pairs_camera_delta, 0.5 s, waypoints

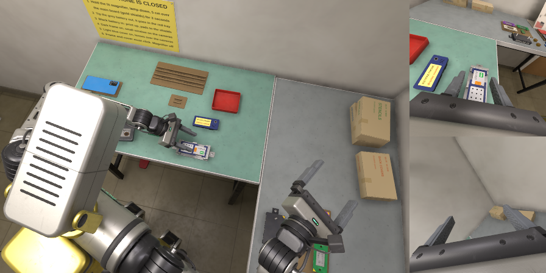R 288 109 594, 70 -63 35, 65 76 6, 110. L -53 20 1042, 81 40 44, -23 89 -39, 56. Base. Camera 1038, 1 -40 -92

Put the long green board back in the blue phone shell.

R: position x=+0 y=+0 z=+0 | L: position x=-98 y=-49 z=+34 rotation rx=+0.5 ry=-2.0 rz=+0.7 | base forward=+0 left=+0 turn_left=+0.0
